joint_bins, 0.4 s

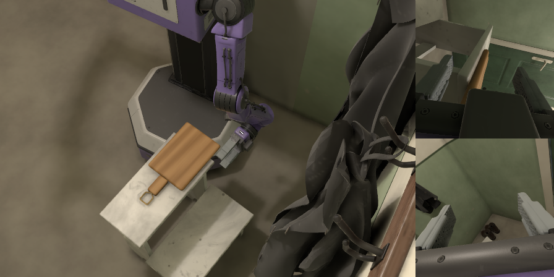R joints 142 91 62 106 124 51 -35, 540 -332 1215, 69 69 -20, 63 -72 -29, 94. L joints 33 13 -2 61 -144 -143 -32, 268 318 526, 96 -22 -16, 15 -4 99, 94. Torso joints 699. Camera 958 698 2366, -36 -23 -90, -48 88 -3

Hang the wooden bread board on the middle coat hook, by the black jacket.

128 128 128 128 128 128 128 255 73 109 91 52 130 127 129 255 128
